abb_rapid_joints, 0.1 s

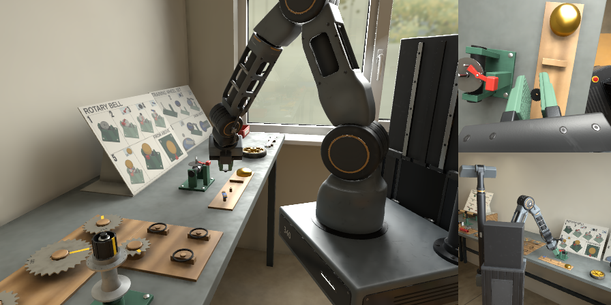R joints 50 15 132 111 -28 116, 251 -351 902, -11 -54 -83, -97 23 -2, 17. Torso joints 462. Base. Camera 463 529 1206, -24 -93 -28, -97 25 -2
MoveAbsJ [49.6,14.9,132.5,110.9,-27.9,115.7], vmax, fine, tool0;
g_MoveTo 16.5;
Set_torso [462.1];
Set_base [0.0,0.0,0.0];

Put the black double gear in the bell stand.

MoveAbsJ [49.2,15.2,123.4,124.5,-32.2,100.3], vmax, fine, tool0;
g_MoveTo 12.1;
